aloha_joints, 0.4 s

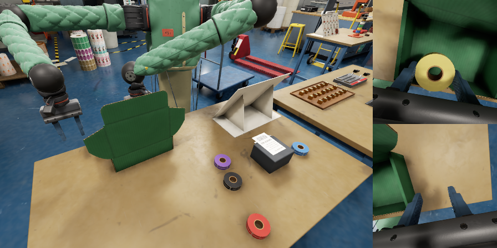R joints 102 64 -111 104 89 -69 15, 783 -420 159, 16 7 -98, 42 -91 0, 50. L joints 103 6 -115 103 89 -70 121, 668 -179 120, 16 8 -98, 43 -90 0, 66. Torso joints 680. Base. Camera 1326 -66 611, -78 9 -62, 10 99 1
[1.804, 0.104, -2.003, 1.789, 1.549, -1.214, 2.111, 0.60, 1.777, 1.113, -1.941, 1.820, 1.559, -1.196, 0.267, 0.45, 0.680, 0.000, 0.000, 0.000]

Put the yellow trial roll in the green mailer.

[1.711, 0.074, -2.075, 1.749, 1.453, -1.152, 2.145, 0.51, 1.776, 1.112, -1.941, 1.820, 1.559, -1.195, 0.268, 0.45, 0.681, 0.000, 0.000, 0.000]
